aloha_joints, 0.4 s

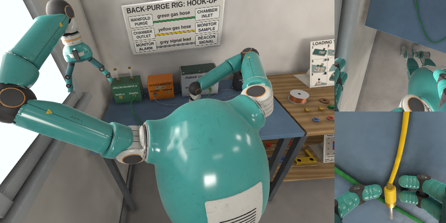R joints 102 58 -96 127 82 -64 -79, 355 -102 1, 2 8 -100, -99 14 -1, 22, tips 0 -20 129, 12 19 131, -12 19 131. L joints 29 135 23 98 -37 112 -58, 280 338 426, 0 0 -100, 0 -100 0, 126, tips 0 75 145, 12 -74 147, -12 -74 147. Torso joints 457. Base. Camera -378 199 723, 77 -16 -62, -29 -95 -10
[0.500, 2.350, 0.403, 1.712, -0.640, 1.954, -1.012, 1.00, 0.000, 0.075, 0.145, 0.012, -0.074, 0.147, -0.012, -0.074, 0.147, 1.788, 1.004, -1.681, 2.224, 1.439, -1.110, -1.387, 0.18, 0.000, -0.020, 0.129, 0.012, 0.019, 0.131, -0.012, 0.019, 0.131, 0.457, 0.000, 0.000, 0.000]

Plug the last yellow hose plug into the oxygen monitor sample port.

[0.499, 2.350, 0.403, 1.711, -0.640, 1.953, -1.013, 1.00, 0.000, 0.075, 0.145, 0.012, -0.074, 0.147, -0.012, -0.074, 0.147, 1.785, 0.988, -1.680, 2.215, 1.434, -1.110, -1.378, 0.18, 0.000, -0.020, 0.130, 0.012, 0.019, 0.130, -0.012, 0.020, 0.130, 0.457, 0.000, 0.000, 0.000]
